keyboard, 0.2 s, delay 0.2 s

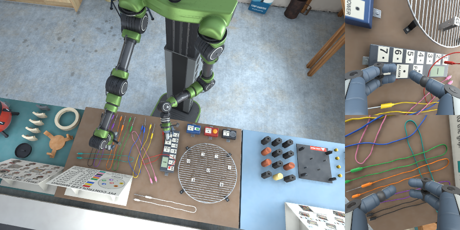R -403 1434 436, 0 100 0, -41 0 -91, 22, tips 0 -20 130, 12 19 131, -12 19 131. L -16 1446 484, 23 92 -33, -14 -30 -94, 23, tips 0 21 130, 12 -19 131, -12 -20 131. Base. Camera 2389, 0 91 41, 100 0 0

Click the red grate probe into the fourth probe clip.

R> x1 L> a6 f15 w9 i3 j1
